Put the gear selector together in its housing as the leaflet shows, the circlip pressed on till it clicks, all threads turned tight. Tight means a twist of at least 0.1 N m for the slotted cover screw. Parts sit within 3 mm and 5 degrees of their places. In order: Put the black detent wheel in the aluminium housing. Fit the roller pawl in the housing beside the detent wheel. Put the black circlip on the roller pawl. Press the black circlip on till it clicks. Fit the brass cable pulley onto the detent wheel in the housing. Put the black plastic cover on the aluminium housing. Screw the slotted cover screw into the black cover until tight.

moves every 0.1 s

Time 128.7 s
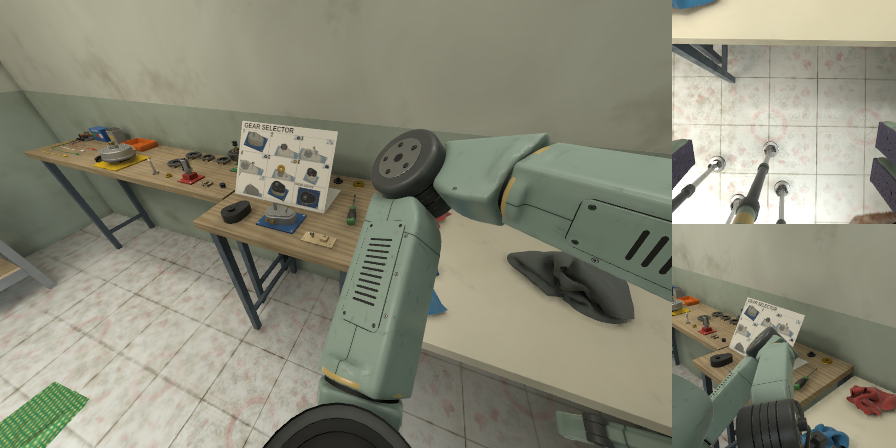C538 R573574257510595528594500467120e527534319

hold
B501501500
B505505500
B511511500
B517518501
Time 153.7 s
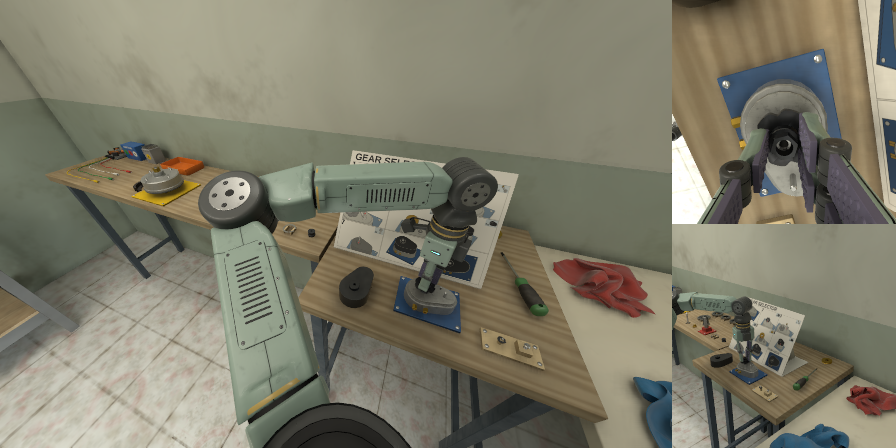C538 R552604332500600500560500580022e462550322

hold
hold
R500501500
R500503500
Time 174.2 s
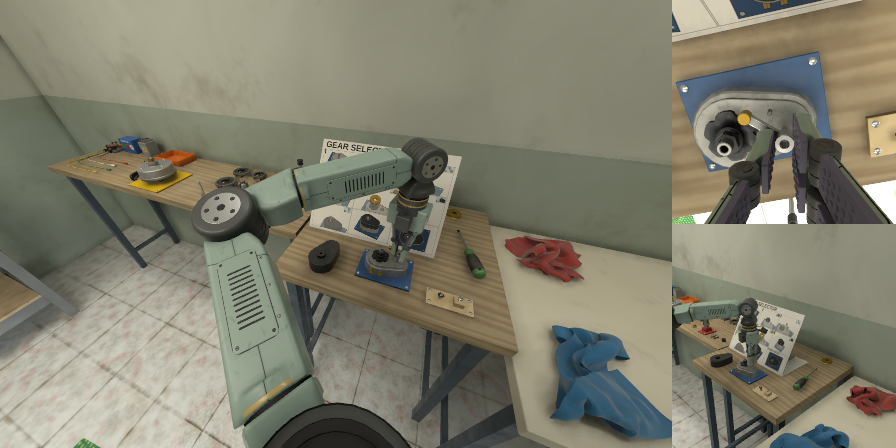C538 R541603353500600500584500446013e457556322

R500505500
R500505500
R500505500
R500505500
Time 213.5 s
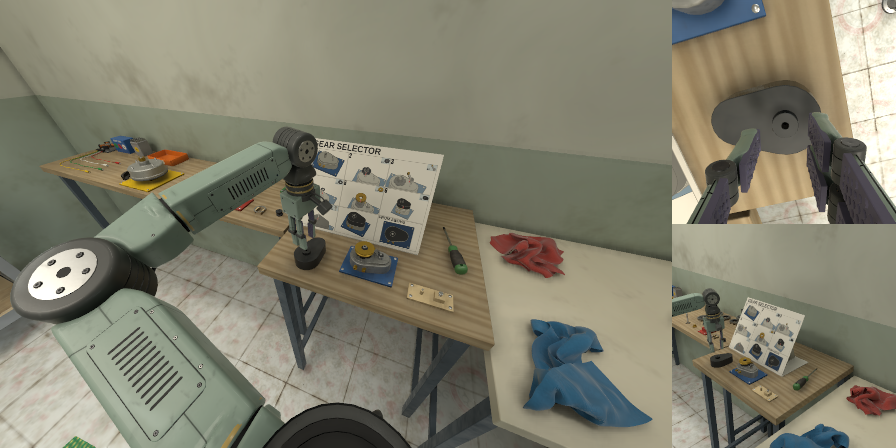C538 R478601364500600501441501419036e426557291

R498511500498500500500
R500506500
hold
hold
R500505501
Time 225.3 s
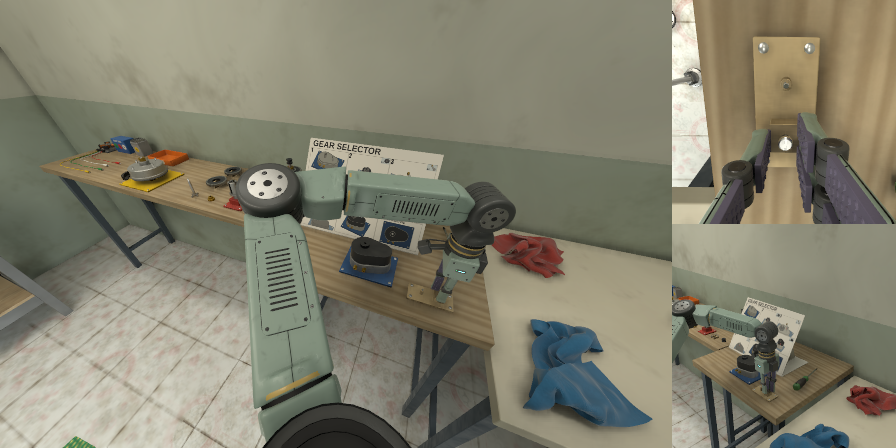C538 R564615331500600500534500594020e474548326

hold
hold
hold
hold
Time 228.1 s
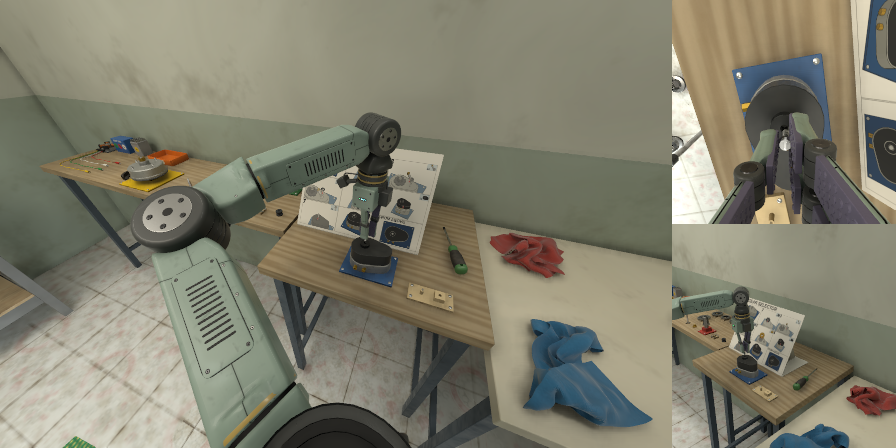C538 R519594361500600500552500586007e446550312

R500502500
hold
hold
hold
R501500500500498500500
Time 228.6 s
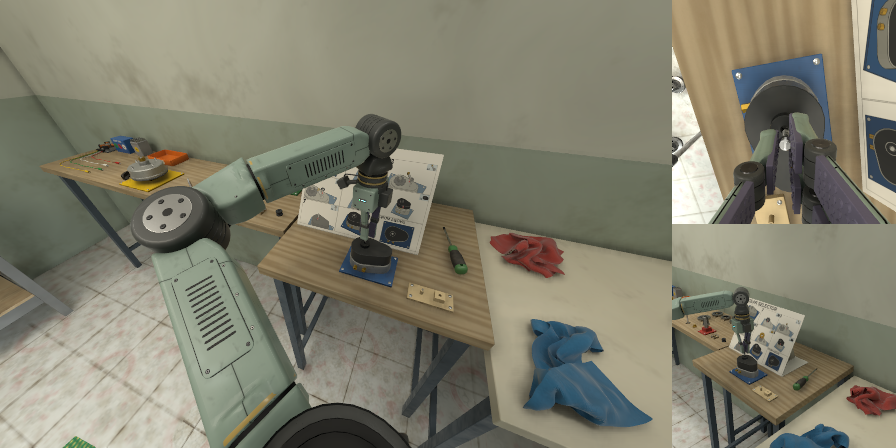C538 R519594361500600500552500586007e446551312

R500501500499494501500
R500502500499491501500
R500502500499491501500
R500502500499493501500
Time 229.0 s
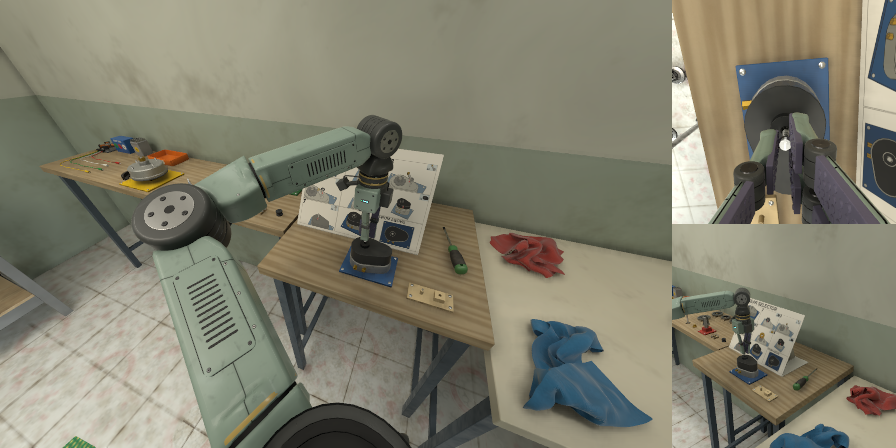C538 R519595361499600499542502591007e446549312

R500503500499496501500
R500505500
R500506500
R500506500
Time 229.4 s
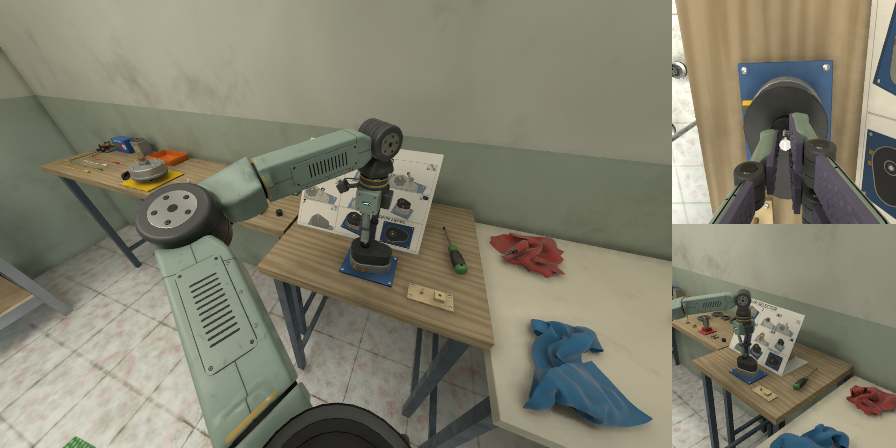C538 R519597361498600498539503592007e447550312

R500505500
R500505499
R500505499
R500504500
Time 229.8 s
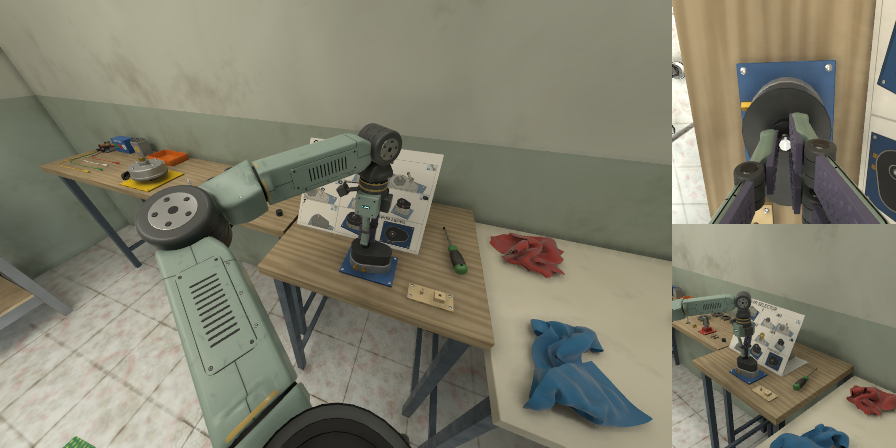C538 R519599361498600498539503592007e446551312

R500504501
R500503500
R500500500
hold
hold
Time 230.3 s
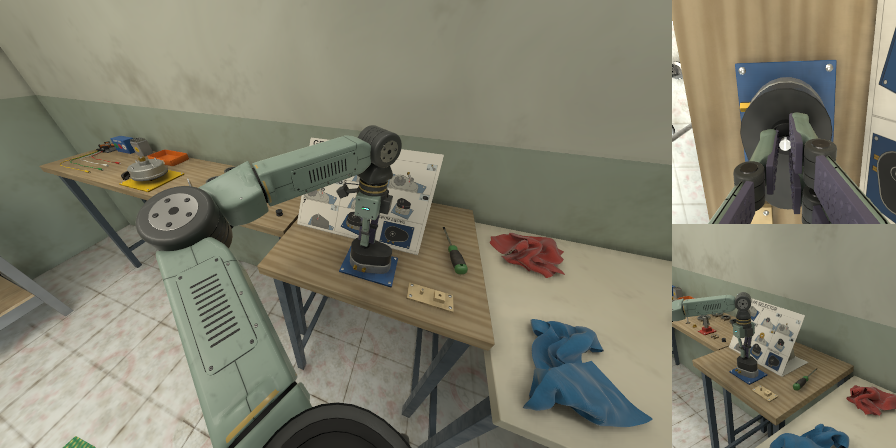C538 R519600361498600498539503592007e446551312

hold
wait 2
R500500500500524500500
R500500500500548500500
R500500500500559500500
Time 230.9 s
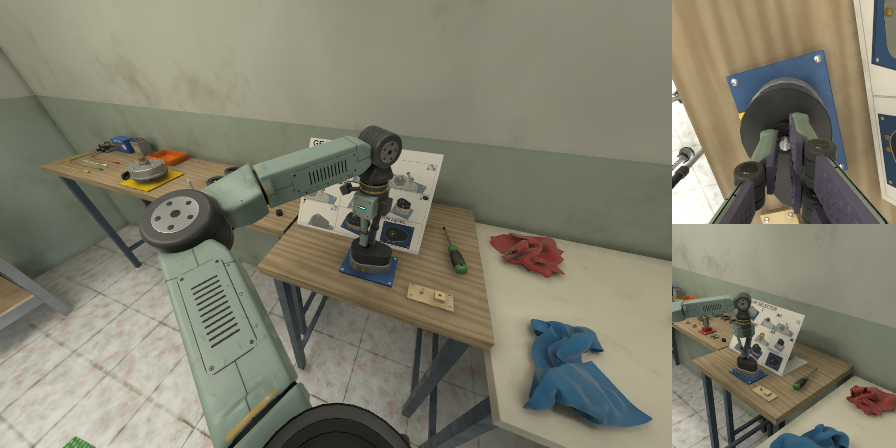C538 R519600361497600499567503574007e446553313

R500500500500559500500e498503500
R500500501500560500500
R500500501500561500500
R500500501500560500500e498501498
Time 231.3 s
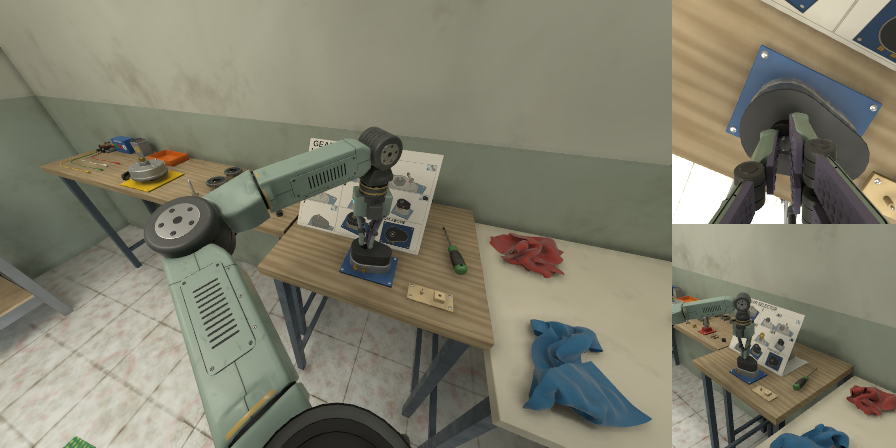C538 R519600362498600501600503497007e445557314

R500500501500559500500e497496496
R500500501500559500500
R500500501500557500500e498499498
R500500500500543500500
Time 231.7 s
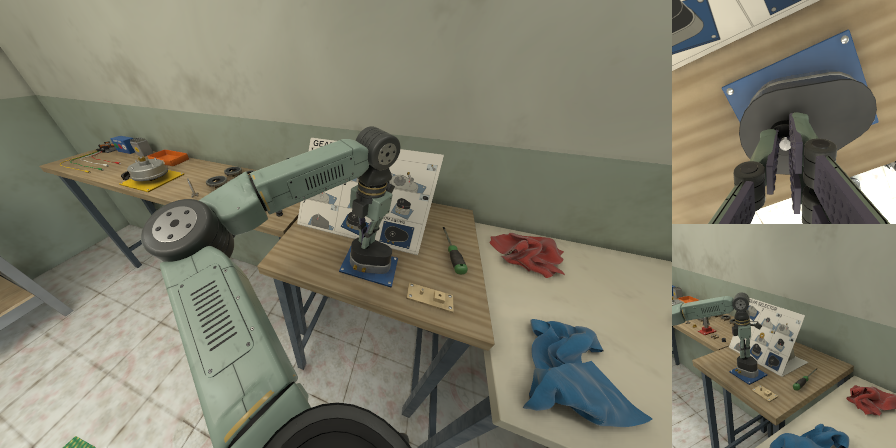C538 R519600362500600502564502423007e445556313

R500500500501529500500e499497498
R500500500501522500500
R500500500501520500500
R500500500501520501500
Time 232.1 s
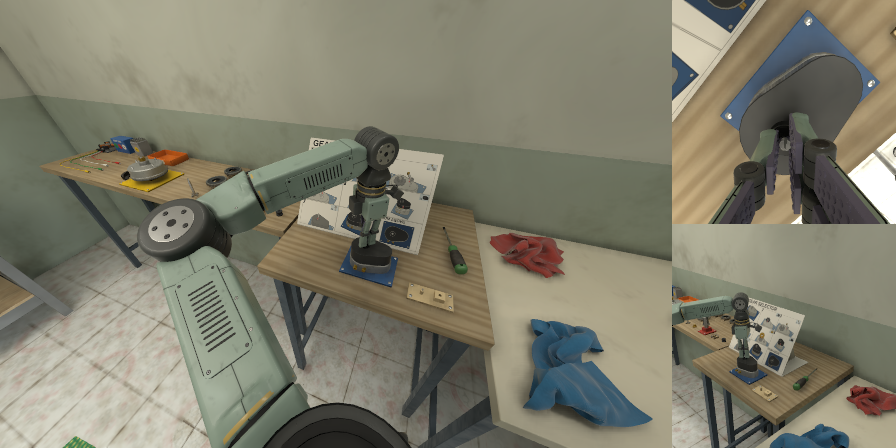C538 R519600362501600502532502405007e444556313

R500500500501520501500
R500500500500500500500
hold
hold
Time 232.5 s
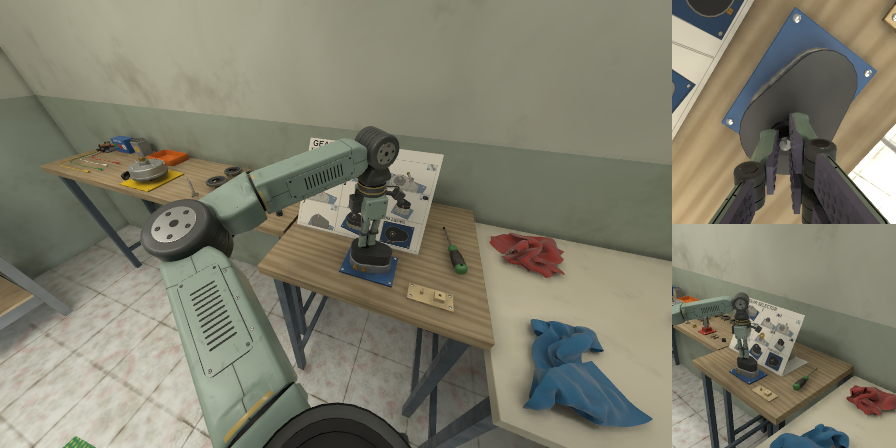C538 R519600362500600502525502403007e444557313

hold
hold
R500500500501503500500
R500500500501522500500
R500500500500542500500e499497498
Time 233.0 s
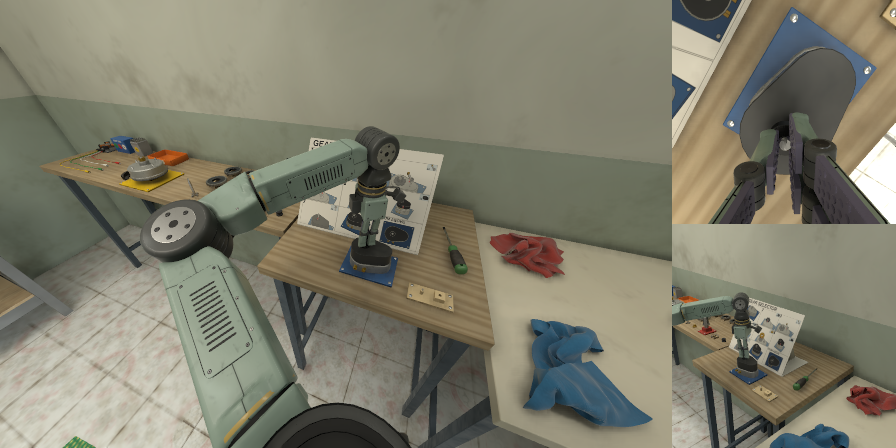C538 R519600362500600502514502401007e444558313

R500500500500552500500
R500500500501552500500
R500500500501540500500e500500500
R500500500500526500500e499490496
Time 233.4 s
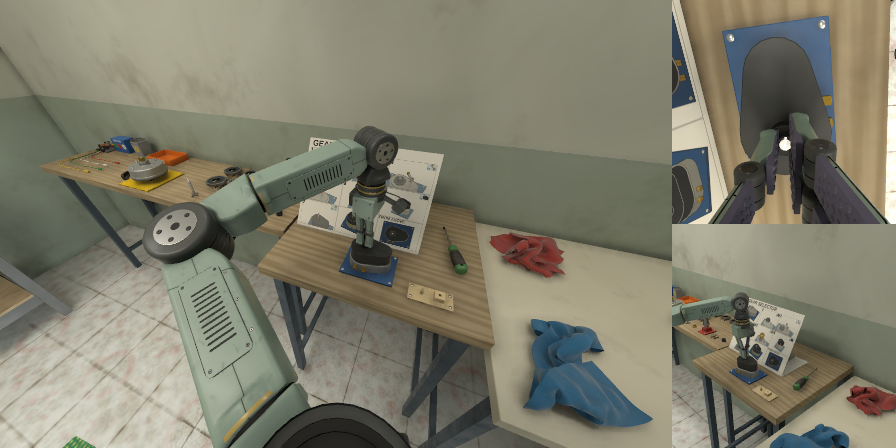C538 R520600362501600501448502414007e444558313

R500500500500520499500
R500500500500518499500
R500500500501518499500
R500500500501517500500
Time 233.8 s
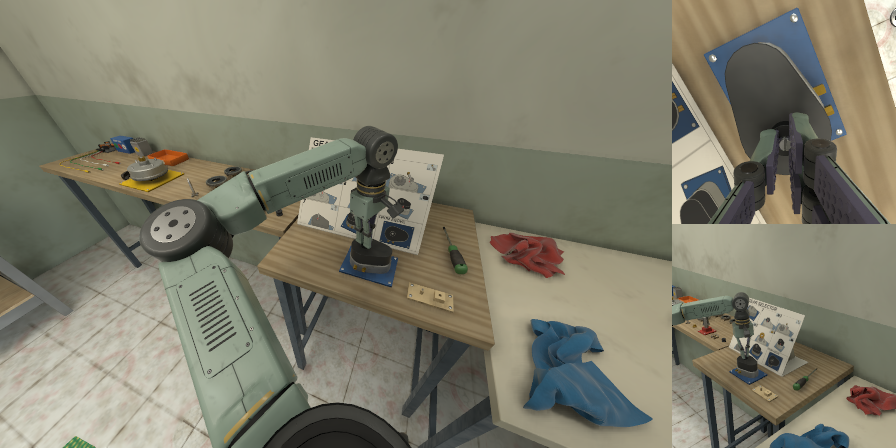C538 R520600362502600501427502432007e444557313

R500500500500518500500
R500500500500518499500
R500500500500518499500
R500500500500518499500e500494498
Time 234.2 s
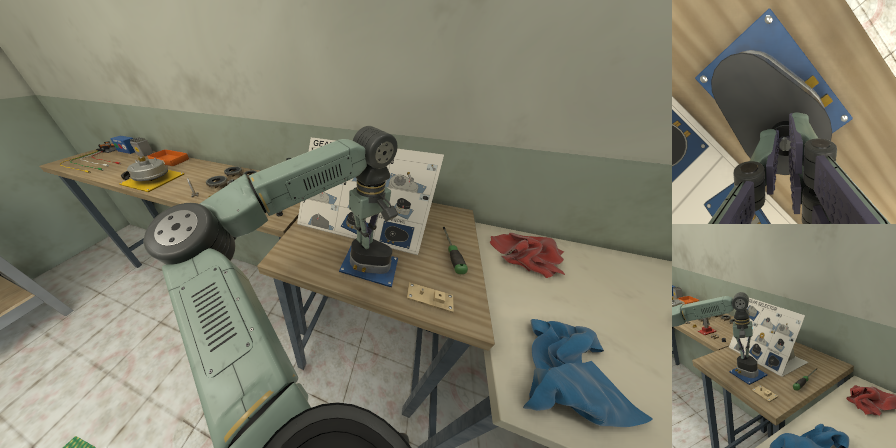C538 R520600362502600500412502453007e444559314

R500500500500518499500e499487495
R500500500500520499500
R500500500500532499500
R500500500500496499500
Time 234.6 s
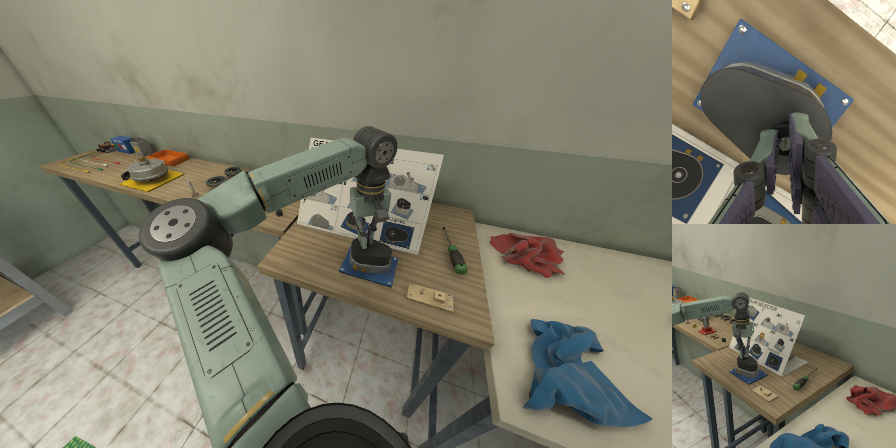C538 R520600362502600500401502485007e444557313

hold
R500500500500488499500
hold
hold
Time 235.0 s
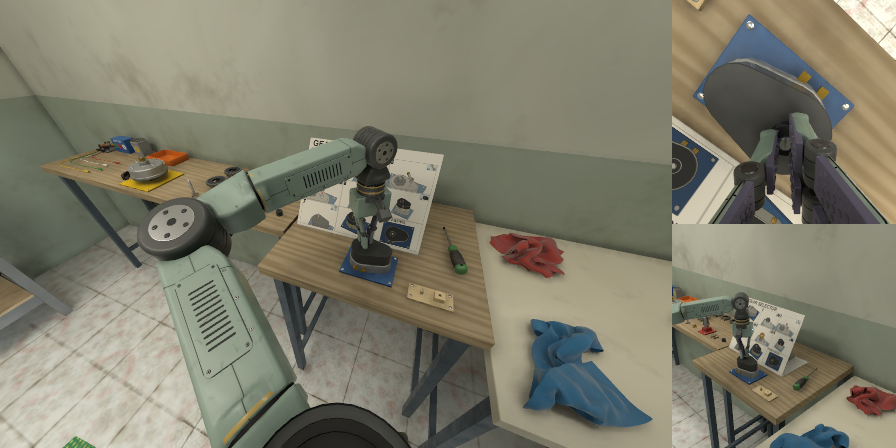C538 R520600362502600500405502468007e444556312

R500500500500500500509
hold
hold
hold
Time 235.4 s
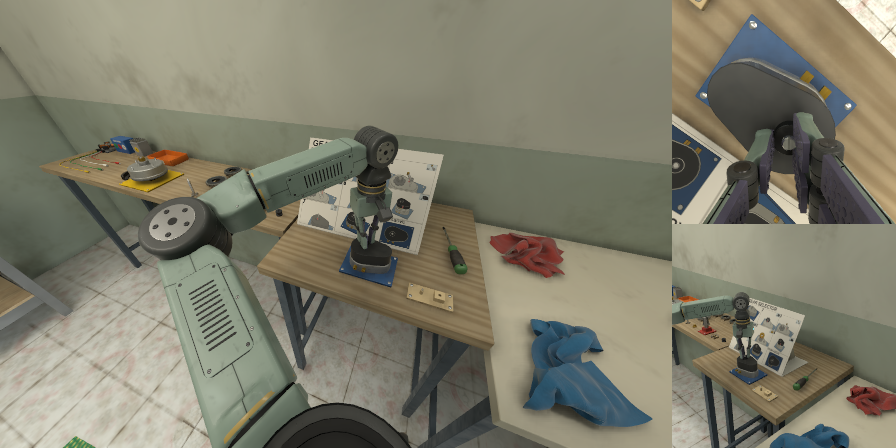C538 R520600362502600501405502468016e444556313

hold
hold
R498501500499496500500
R498500500499477500500
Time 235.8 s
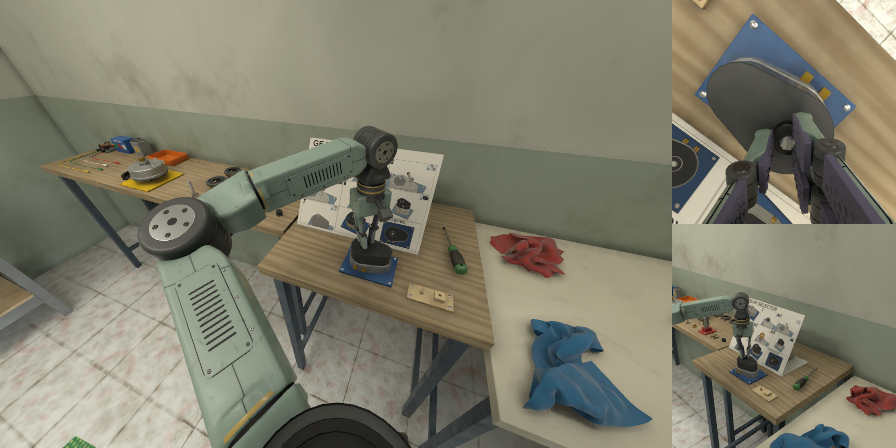C538 R520600362502600500407502464016e444556313

R499500500500455501500
R500500500500443501500
R500500500500443500500
R499500501500442500500
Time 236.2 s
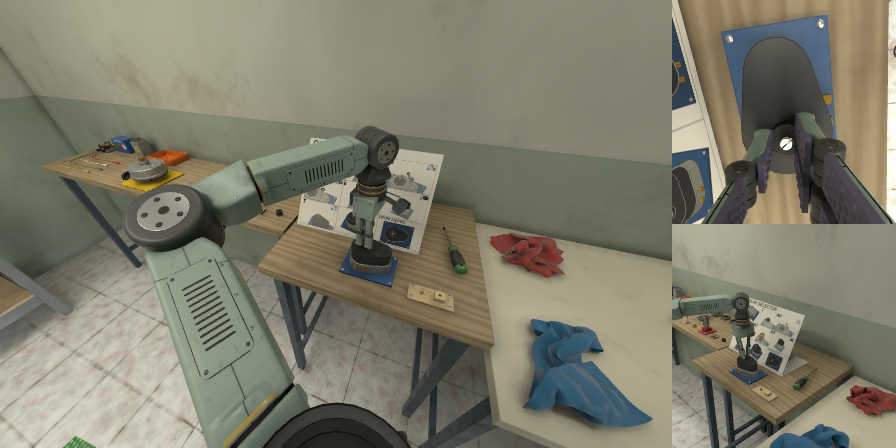C538 R520600362501600501461501408017e445549310

R499500500500441500500e501494498
R500500500500442500500
R500500500500442499500e500502501
R499500500500441500500e500500500
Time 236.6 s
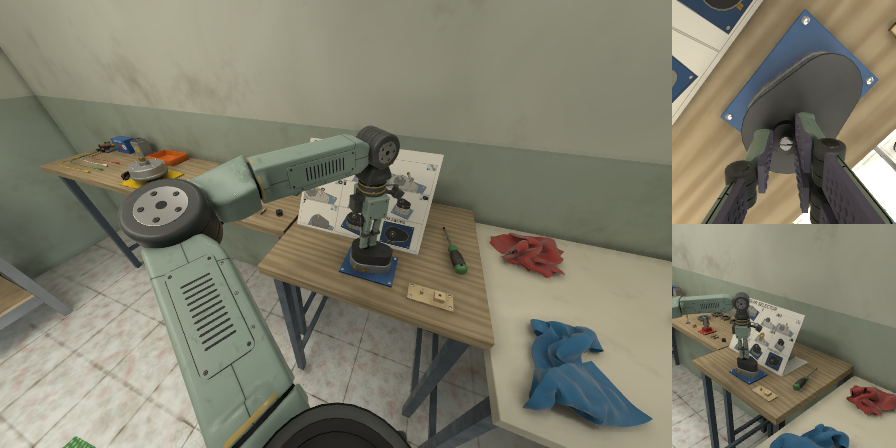C538 R519600362500600501543501410017e445547310

R499500500500440500500e500502501
R500500500500442500500e501500501
R500500500500441500500e500499500
R500500499500441500500e500501500
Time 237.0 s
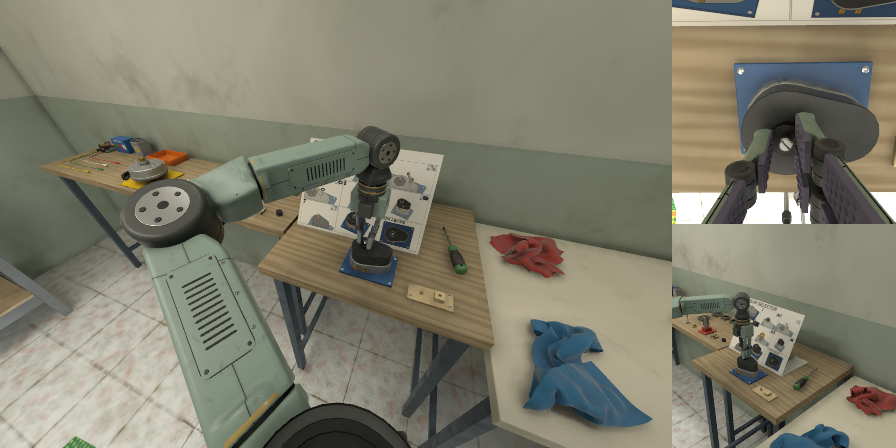C538 R519600362499600501597501474017e446547310

R500500499500441500500
R500500499500443499500e500502501
R500499500500442500500e499501500
R500500500500441500500e499505502
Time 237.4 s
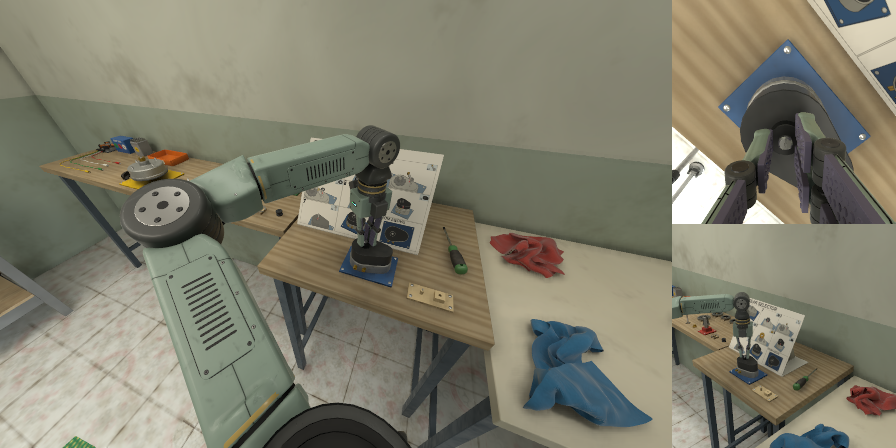C538 R519599361499600500584501555017e446547310

R500500500500441500500e500499500
R501500499500442499500e499499499
R500500500500442500500e500500500
R500500500500441500500
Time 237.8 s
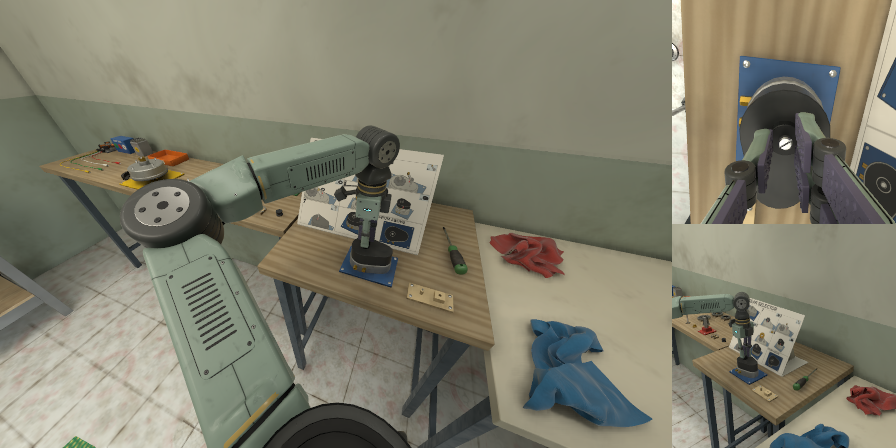C538 R519600361500600500515500599017e446547310

R501501500500445500490
R501501499500464500500
R500500500500486500500e500498499
hold
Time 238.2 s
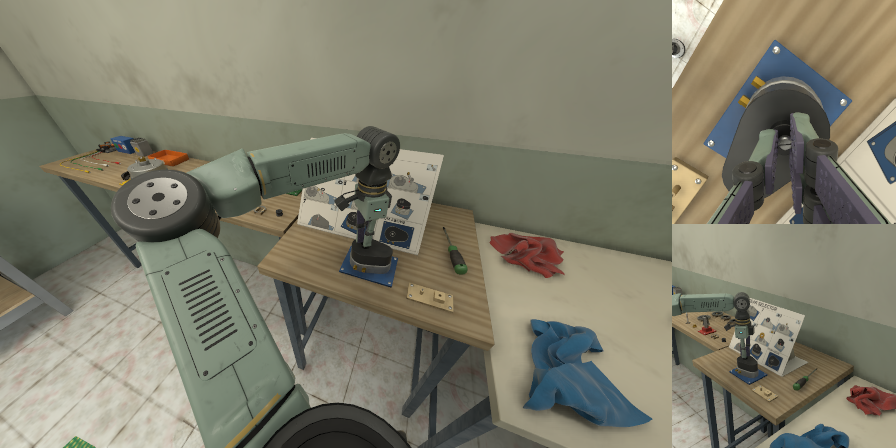C538 R519600361500600500472500596009e446543308

hold
hold
R500500500500504500497
R500500500500525500500
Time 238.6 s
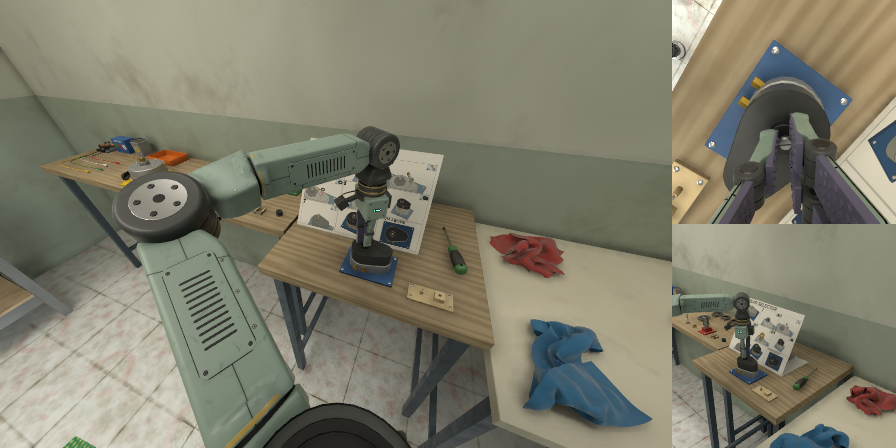C538 R519600361500600500478500597008e446544309

R500500500500548500500
R499500500500560500500
R499500500501562500500
R499500501501562500500e498521507
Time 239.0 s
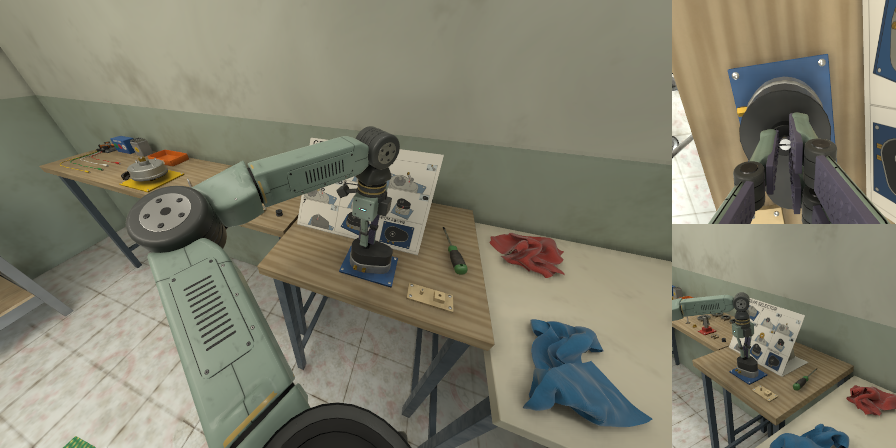C538 R519600361500600501559500581007e445550311

R500500501500562500500
R500500501500562500500
R500500501500561500500e499504501
R500500501500563500500
